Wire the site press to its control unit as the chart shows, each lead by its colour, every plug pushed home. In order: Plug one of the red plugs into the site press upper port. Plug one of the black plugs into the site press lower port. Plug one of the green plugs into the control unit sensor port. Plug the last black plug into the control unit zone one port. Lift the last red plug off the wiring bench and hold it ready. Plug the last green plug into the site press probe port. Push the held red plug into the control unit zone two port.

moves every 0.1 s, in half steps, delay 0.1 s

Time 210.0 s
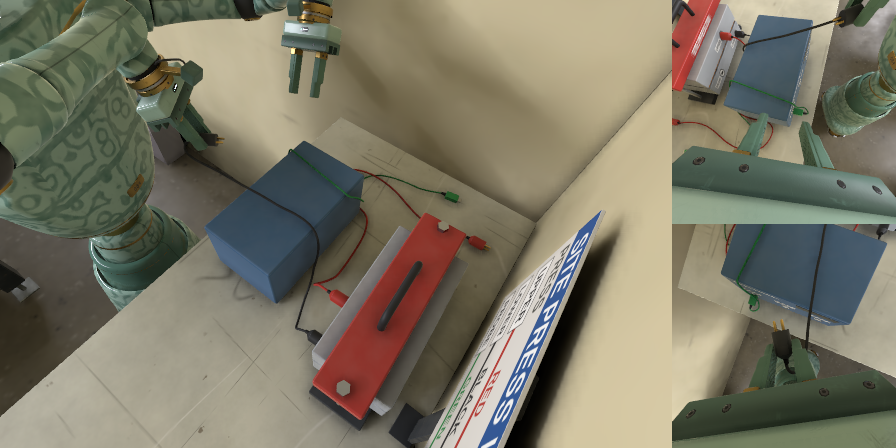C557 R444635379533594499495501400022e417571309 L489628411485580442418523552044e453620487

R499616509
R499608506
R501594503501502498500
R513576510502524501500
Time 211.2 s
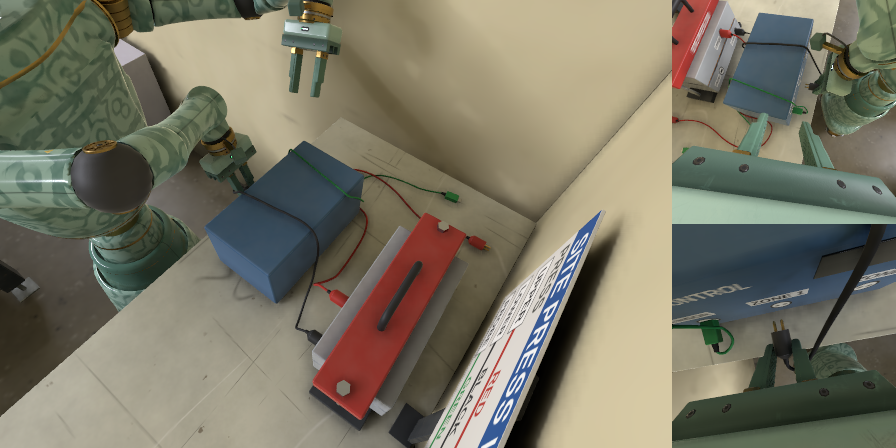C557 R457680385527594481440501420022e432601330 L489628411485580442418523552044e453620487

hold
hold
hold
hold
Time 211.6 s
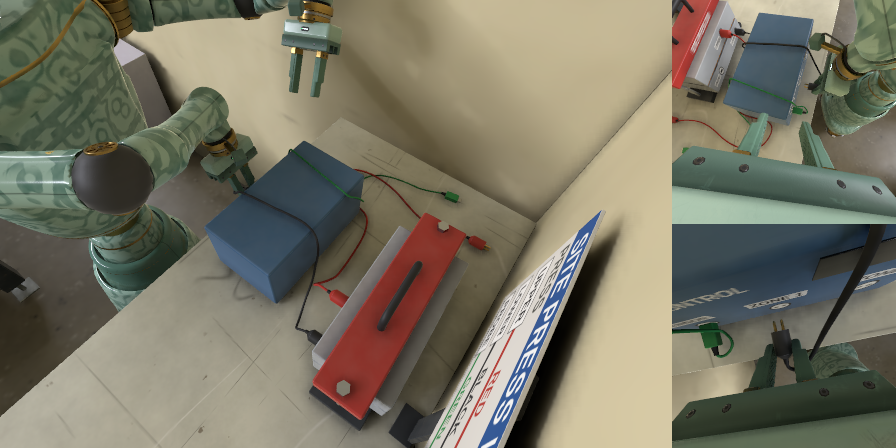C557 R457680385527594481439502421022e432601329 L489628411485580442418523552044e453620487

hold
R501500498
R501500494499500497500
R502498492
R503498490
R503498490
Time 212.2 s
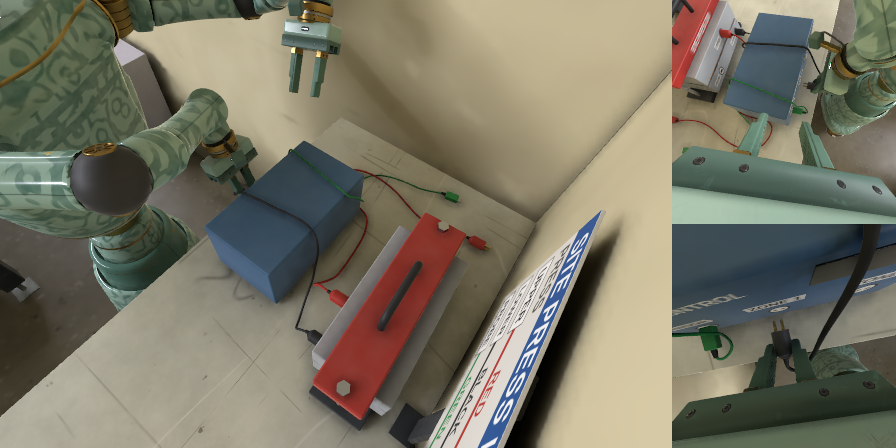C557 R458680384528594481439502421022e432601329 L489628411485580442418523552044e453620487

R503500490498502499500
R502500492
R504498493
R505498491
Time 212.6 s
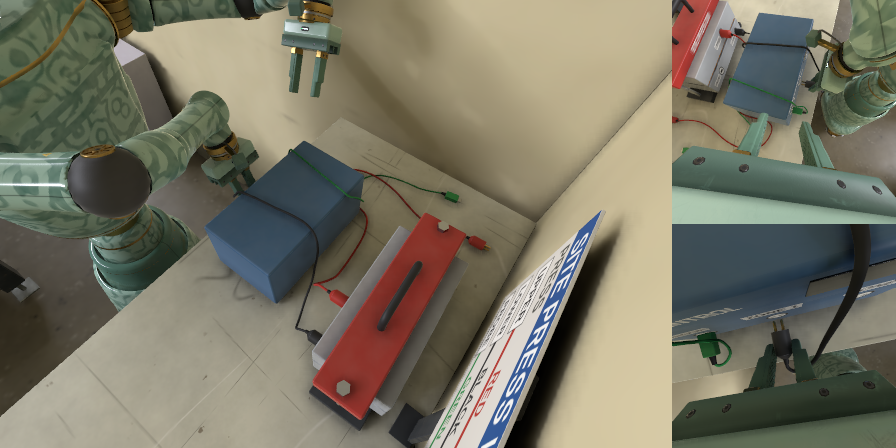C557 R458680382528594480438502422022e432600328 L489628411485580442418523552044e453620487

R507498492501500498500
R509500493
R509500493
R511500490
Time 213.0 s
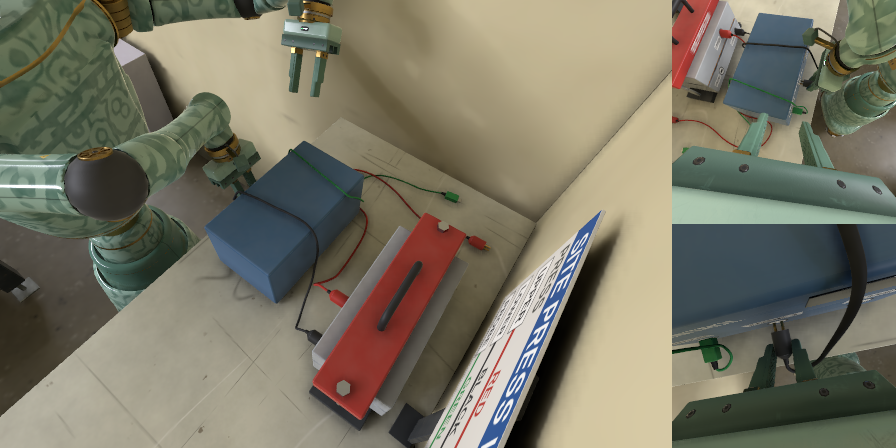C557 R460680380529594480438502421022e432600326 L489628411485580442418523552044e453620487

R511500490
R513500489
R513500489
R516500489
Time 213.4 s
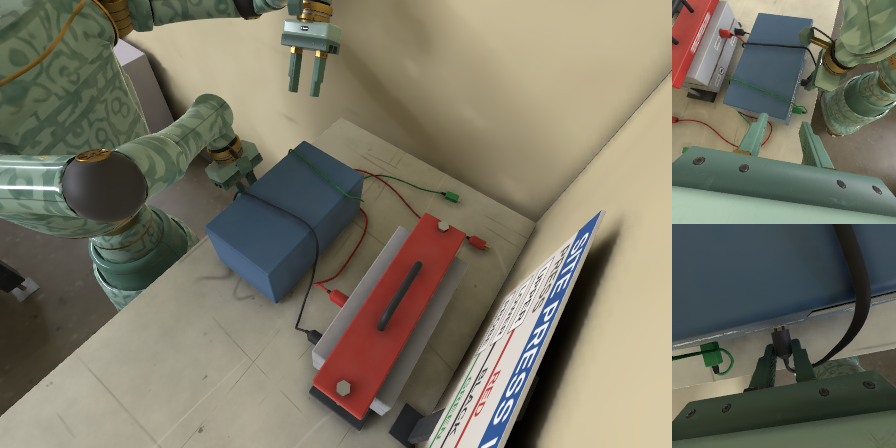C557 R461680380528594481438502421022e431600325 L489628411485580442418523552044e453620488

R518500485 L501500498
R521502485
R518502485
hold
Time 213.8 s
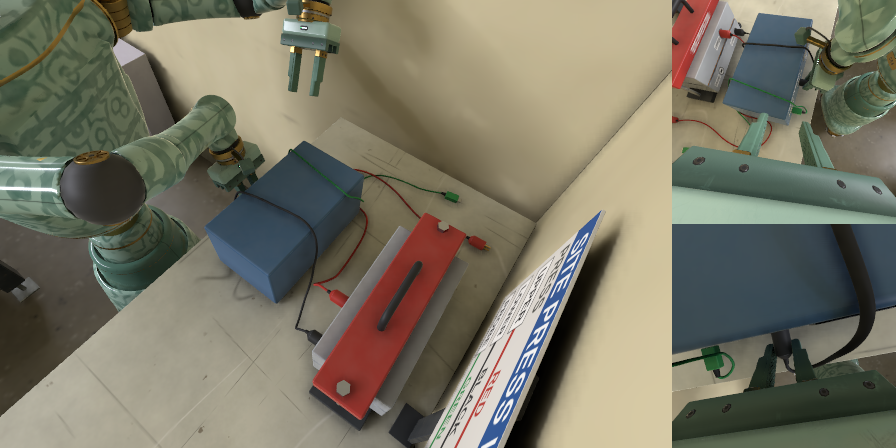C557 R462680379528594481439502421022e431600324 L489628411485580442418523552044e453620488

hold
R514502488
R512502491
R509502493
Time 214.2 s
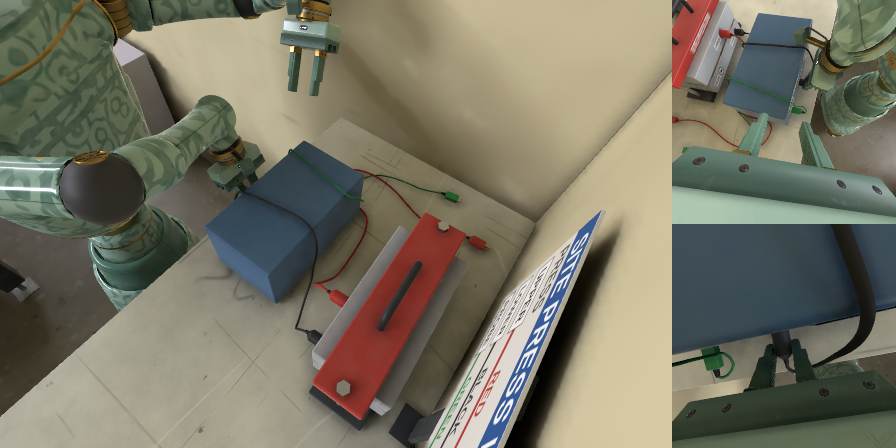C557 R462680379527594481439502421022e431600324 L489628411485580442418523552044e453620488

R505502496
R501502498
R498500499
hold
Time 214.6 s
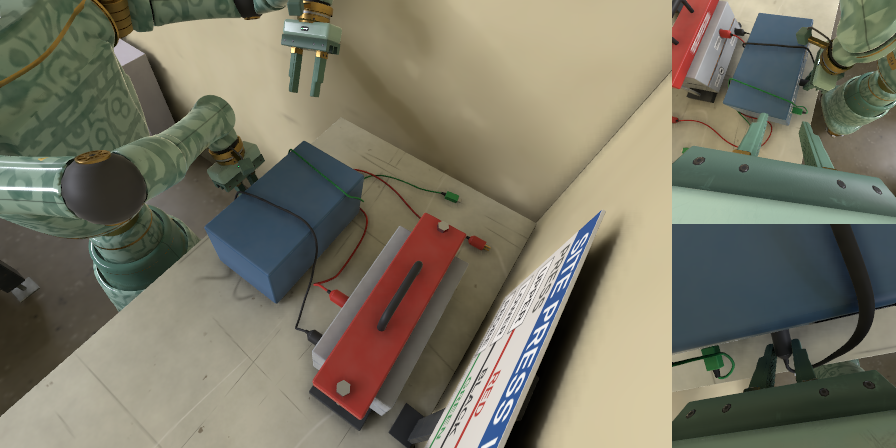C557 R462680379528594481438502421022e431600325 L489628411485580442418523552044e453620487

hold
R498500499498500499516
hold
hold
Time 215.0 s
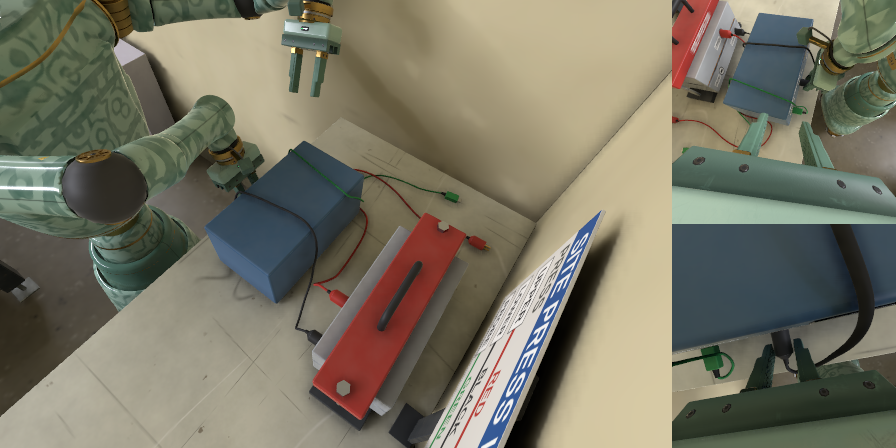C557 R462680379529594480439502421038e431600325 L489628411485580442418523552044e453620487

hold
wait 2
R499498502
R491472507
R481438512
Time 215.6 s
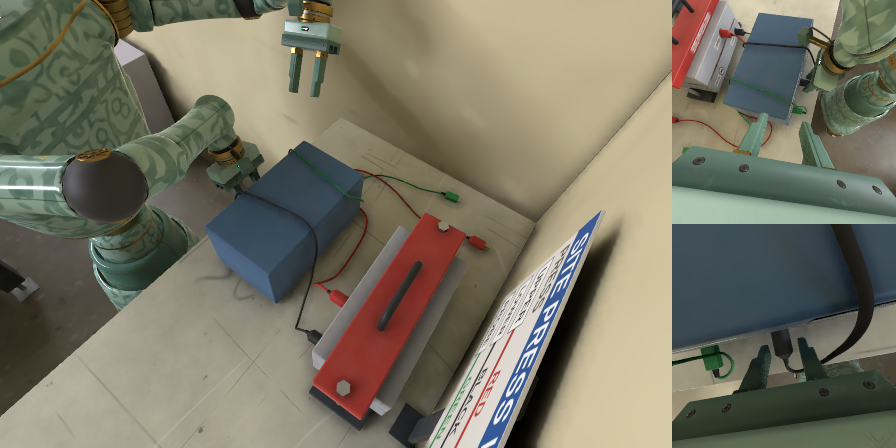C557 R462680379529594480438502421038e431600325 L489628411485580442418523552044e453620488

R470406519
R465388523e486432503
R466388522
R471400518
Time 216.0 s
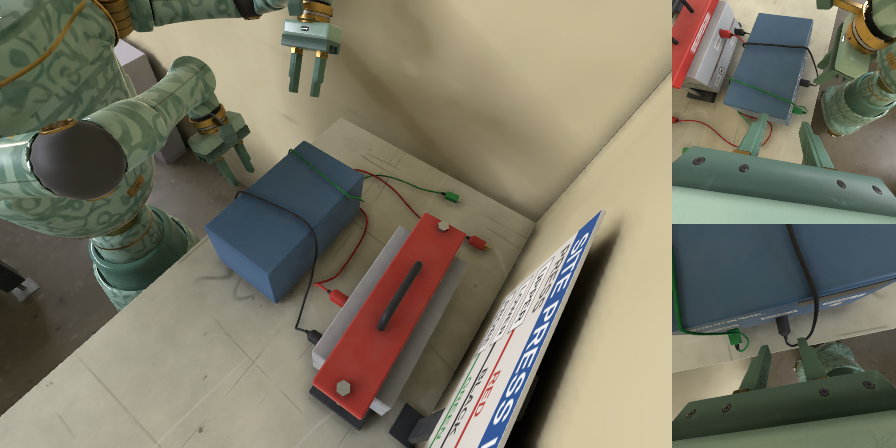C557 R456660383529594480439503421038e429589326 L489628411485580442418523552044e453620488

R480418514
R488436509
R495462504
hold
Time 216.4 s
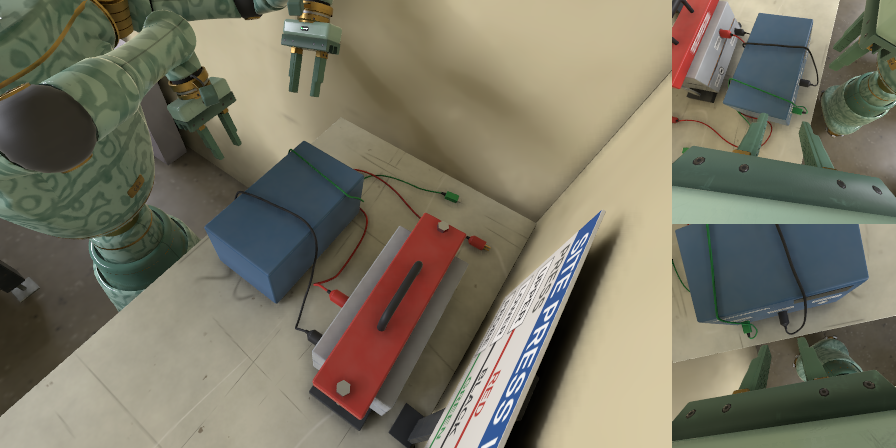C557 R452644386529594480439503421038e425578327 L489628411485580442418523552044e453620488

hold
hold
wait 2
B500500499
B501502494
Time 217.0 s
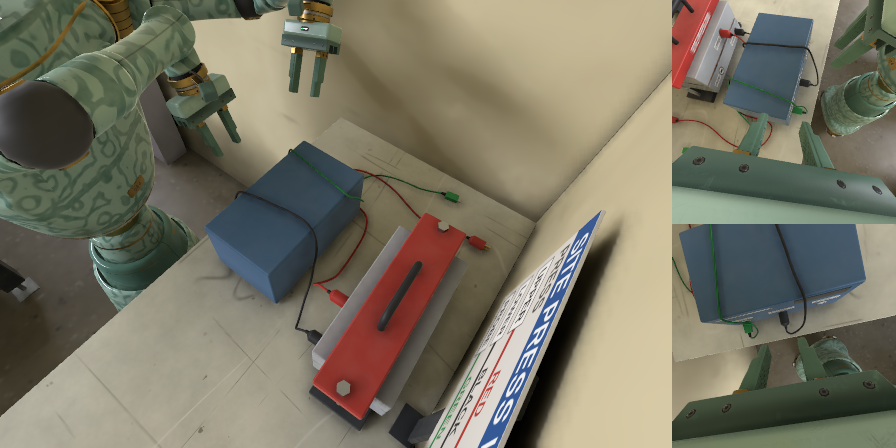C557 R452643386529594480439502421038e425577327 L489628411485580442418523552044e453620487

B502504485
B504505476
B506507468
B507510459
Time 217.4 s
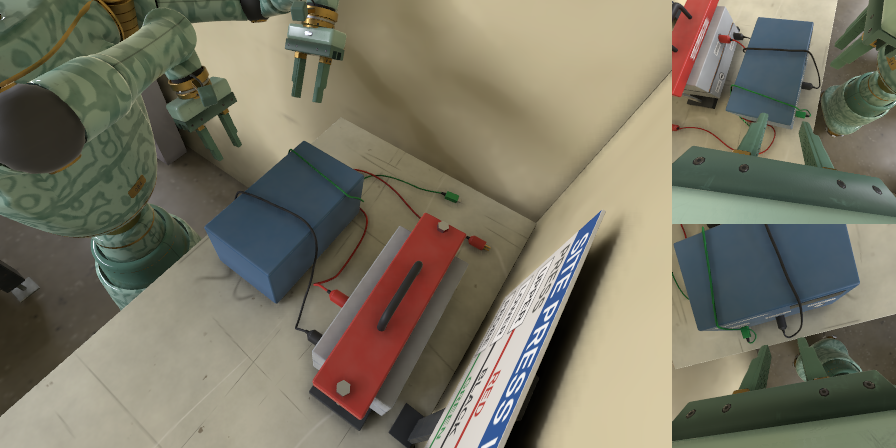C557 R453643382528594479435502424038e423577326 L491628405482580443421523556044e458620485

B508512451
B509513444
B511514437
B512515431
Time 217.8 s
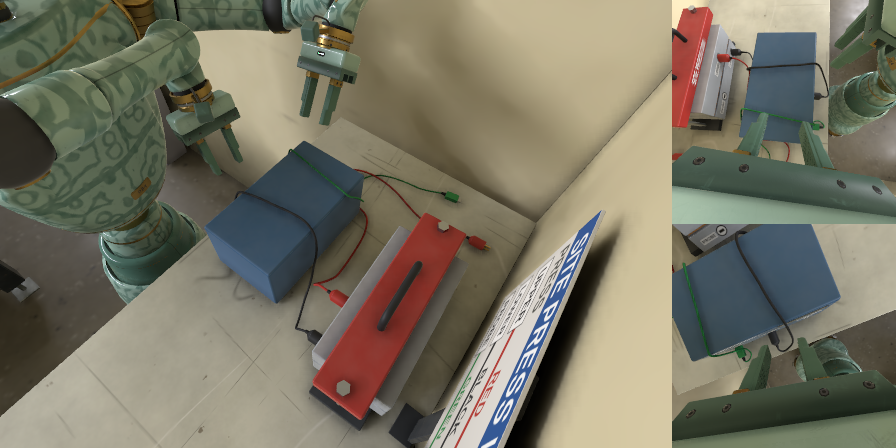C557 R454643372524594475424502435038e417577320 L496628389474580446430523567044e473620473

B513517426
B514518421
B514518418
B515518416
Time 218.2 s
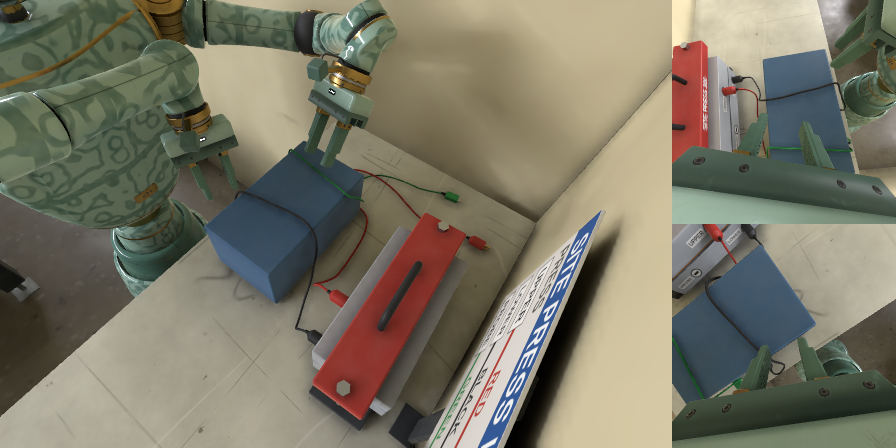C557 R453643355518594470412502453038e406577313 L497628363463580453446523581044e493620451

B515519414
B515520414
B515519415
B515519416
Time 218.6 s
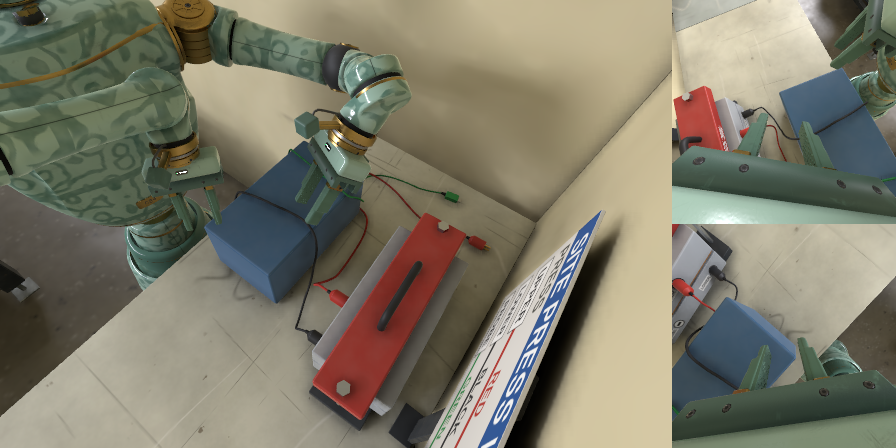C557 R448643338510594466403502476038e392577309 L493628334452580464468523592044e510620421

B514518419
B513518422
B513517427
B512515432
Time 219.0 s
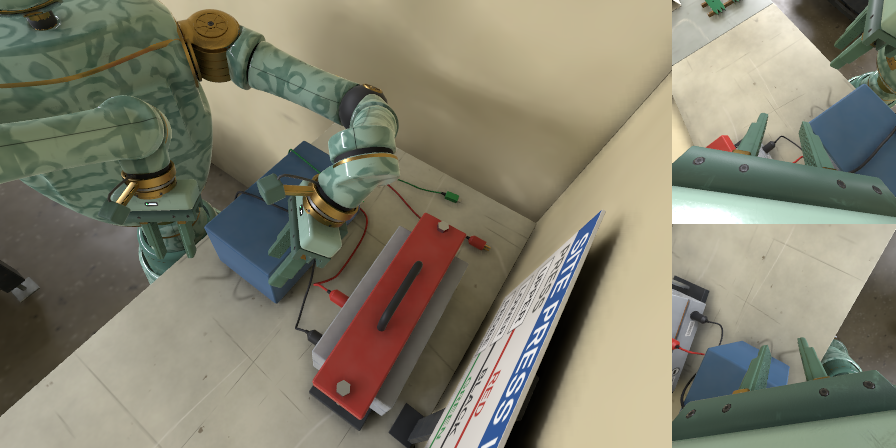C557 R439643323502594465400502499038e378577307 L482628309445580476490522597044e519620389

B511514438
B509513445
B508511452
B507509460
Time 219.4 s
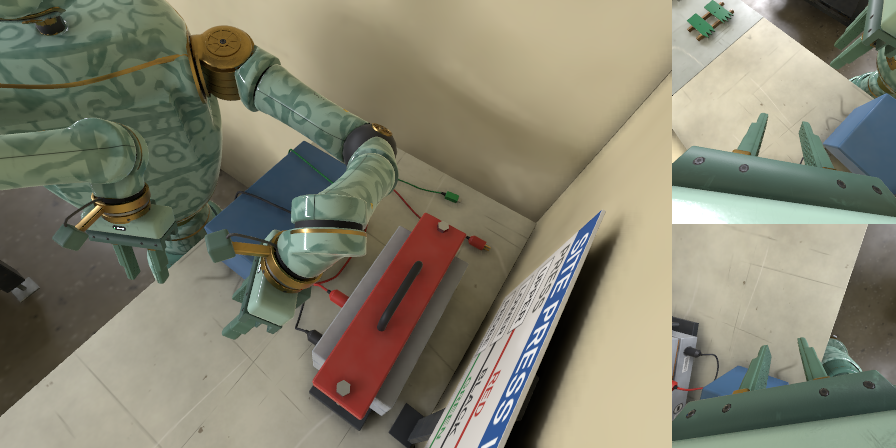C557 R430643313496594465401502516038e367577309 L470628292442580486507522597044e520620363

B506507468
B504505477
R499498502 B502503487
hold
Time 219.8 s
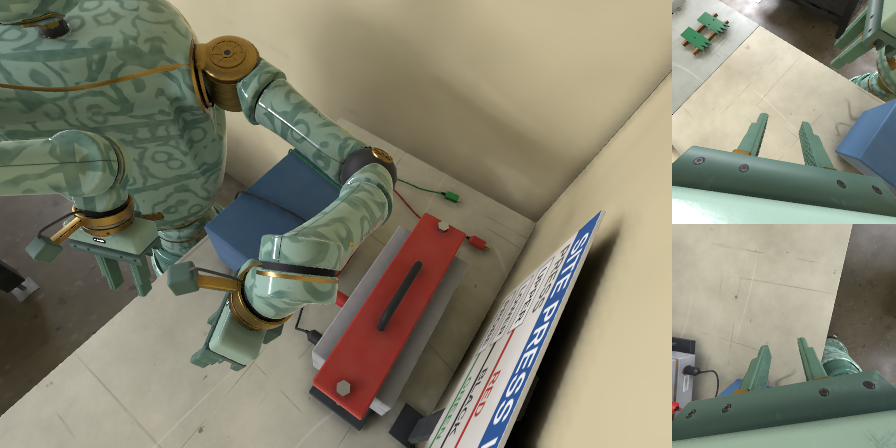C557 R425643309493594466403502525038e361577311 L463628284441580491516522596044e519620348

hold
hold
hold
L533500515513484498500
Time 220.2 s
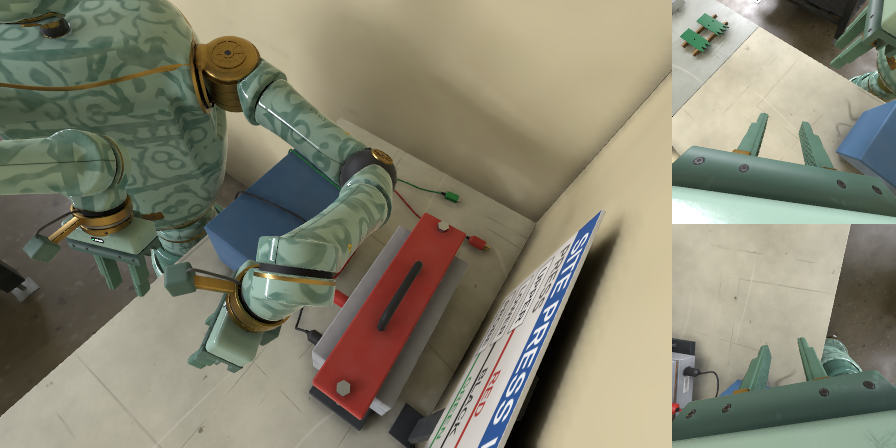C557 R425643309493594466403502525038e360576311 L463628285441580491516523596044e519620348

L569500529526466495500
L592498541535454493500
L600498543537448492497
L604500544537446492500
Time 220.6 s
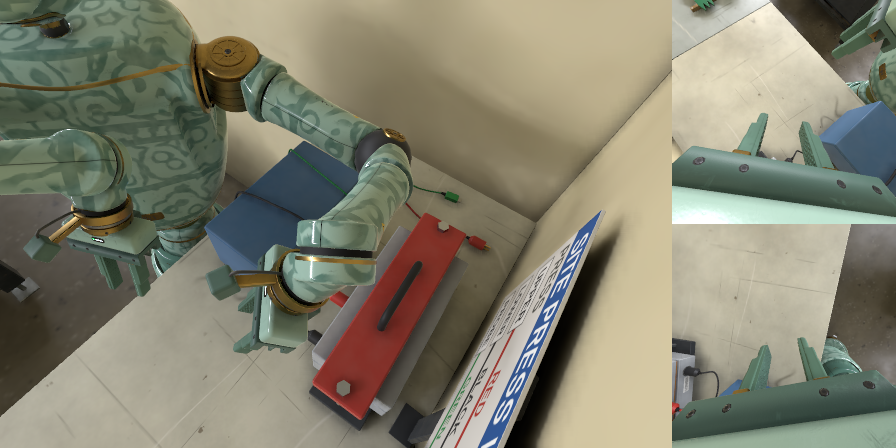C557 R425643309493594465403502525038e361576311 L477628291446584492491504600044e525616355

L604500544536446491500
L605500547536444491500
L603502550535442488500
L601504553535442488500
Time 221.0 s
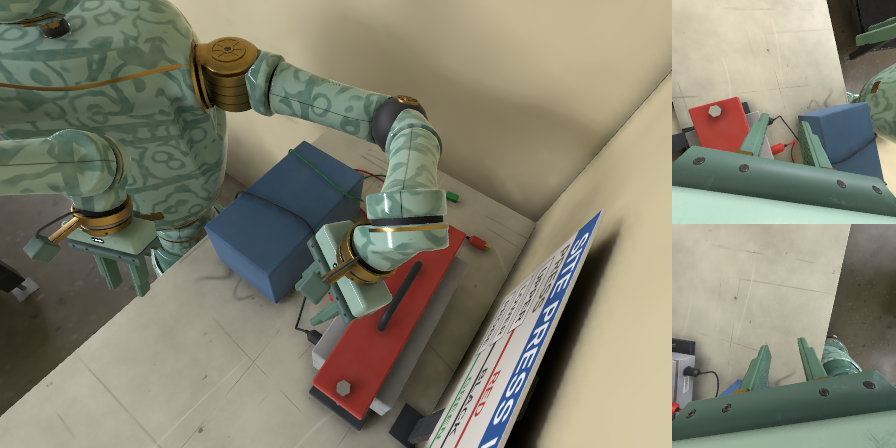C557 R425643309493594466403502525038e361577311 L499629300454588494452481586041e532609368

L600506555532442489500
L598508559529442490500
L596508562529440487497
L594510565527440486497
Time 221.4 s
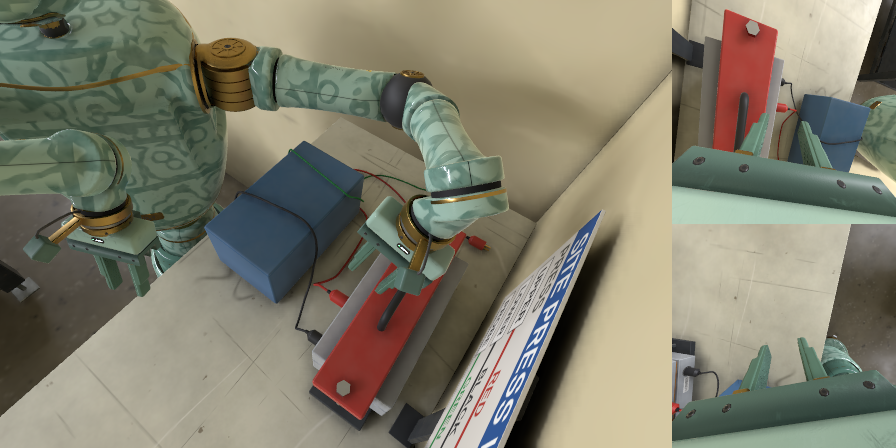C557 R425643309493594466403502525038e361577311 L520630311462593496420470552040e535606379

L591512566524440487500
L590514568524440487500
L592514569523438486500
L590518568521438485500
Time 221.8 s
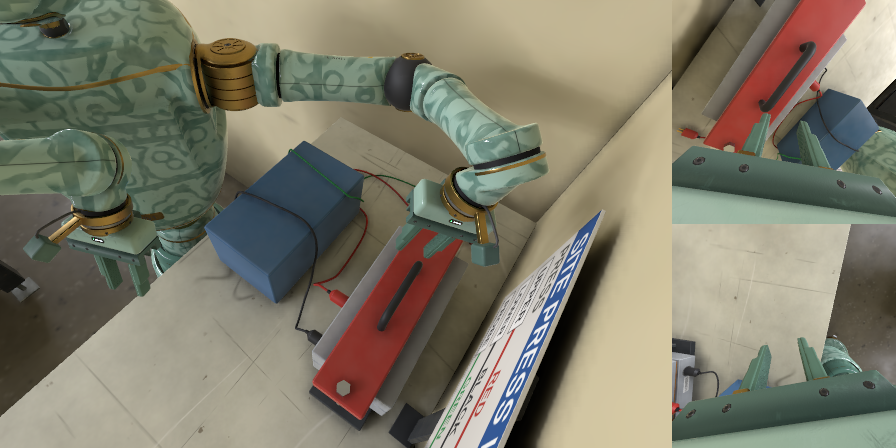C557 R425643309493594466403502525038e361577311 L539633325472596499404472507038e537605390

L588524567520438486500
L589530562518438485500
L588538560516436484497
L584548558515436483497
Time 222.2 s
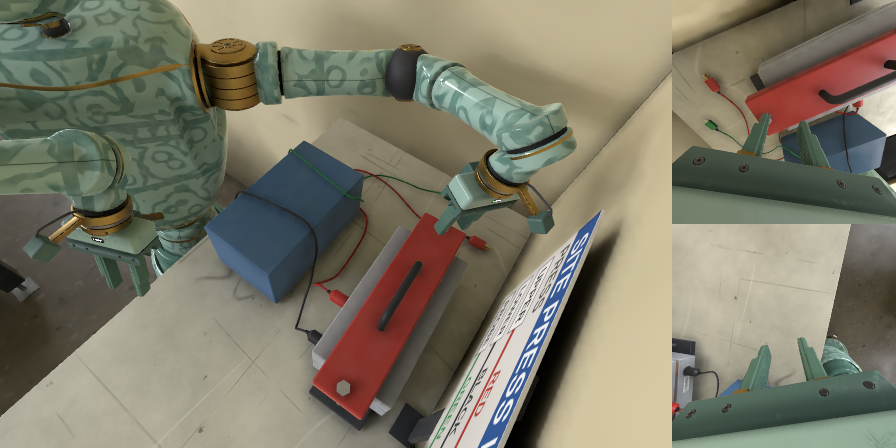C557 R425643309493594466403502525038e361576311 L558639338481598501410483461037e538606398

L584554555513438482500
L581560551510440483500
L582566547508444484500
L580576546504466489500
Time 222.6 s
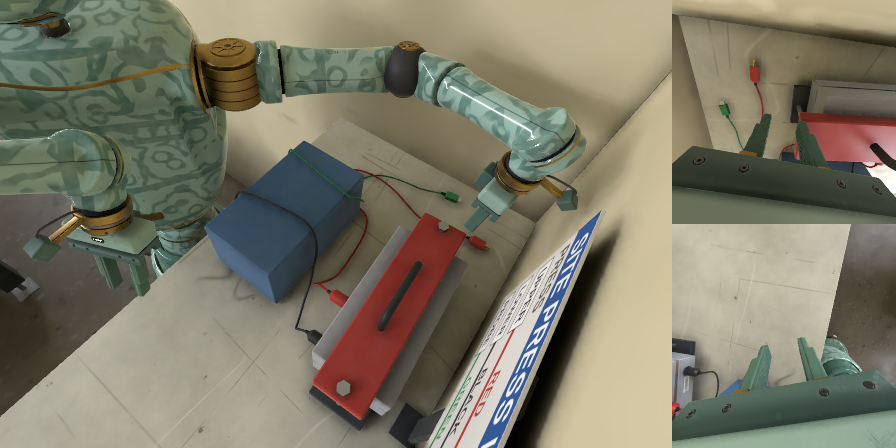C557 R425643309493594466403502525038e361576311 L575651349490599504435497424035e538608403

L578584542
L561586530499500497500
L545582518
L528570508
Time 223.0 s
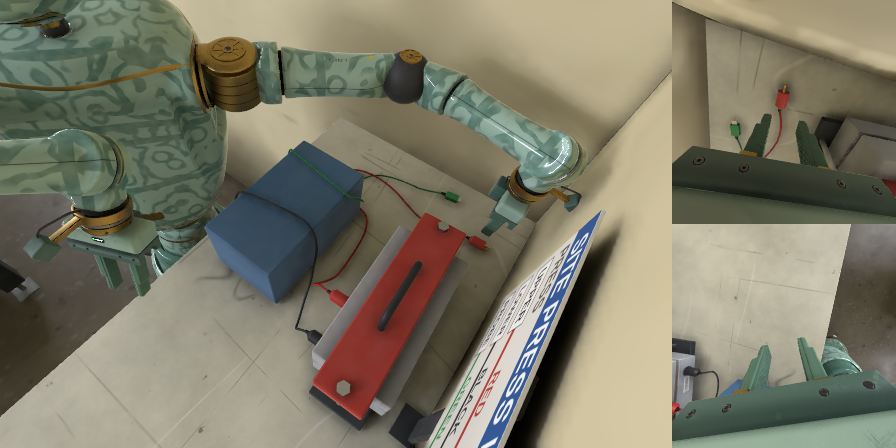C557 R425643309493594465403502525038e360576311 L590668357492600505444500417035e538610400

L518556501
L508532498
hold
hold
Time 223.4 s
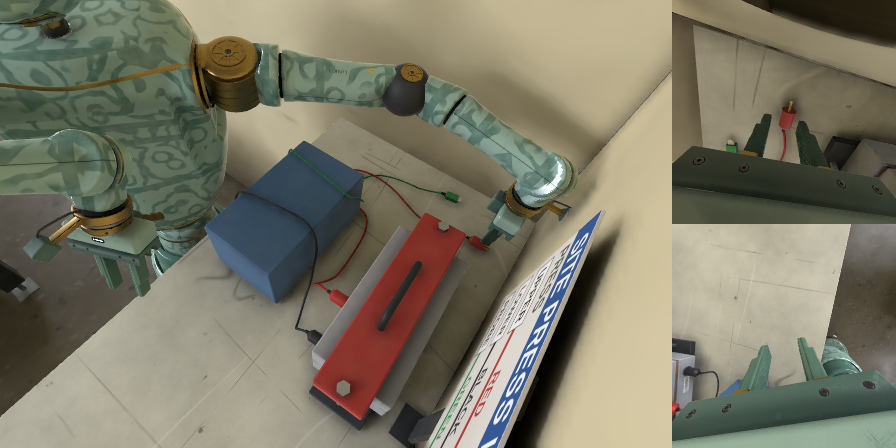C557 R425643309493594466403502525038e361576311 L593678357493600505444500417035e538613395

hold
hold
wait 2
L498498499
L497500498
